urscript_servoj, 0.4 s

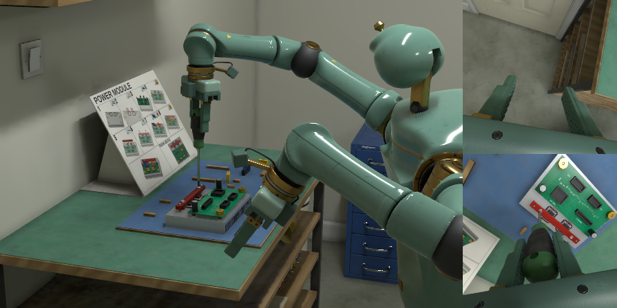R joints 140 37 -111 67 -107 120 130, 628 -294 220, 3 2 -100, -61 79 0, 33. L joints 130 83 -89 126 -121 94 5, 516 348 182, 54 -11 -83, -21 -98 -1, 60. Torso joints 162. Camera 491 1568 702, 3 -96 -29, -100 -3 1
servoj([2.4367, 0.6423, -1.9326, 1.1771, -1.8725, 2.0969, 2.2604]) # right
rq_move(178) # right
servoj([2.2635, 1.4413, -1.5496, 2.1994, -2.1043, 1.6404, 0.0807]) # left
rq_move(115) # left
set_torso([0.162])

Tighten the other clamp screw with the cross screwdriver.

servoj([2.4545, 0.6235, -1.9541, 1.1428, -1.8547, 2.1218, 2.0526]) # right
rq_move(193) # right
servoj([2.2643, 1.4423, -1.5490, 2.2003, -2.1040, 1.6412, 0.0803]) # left
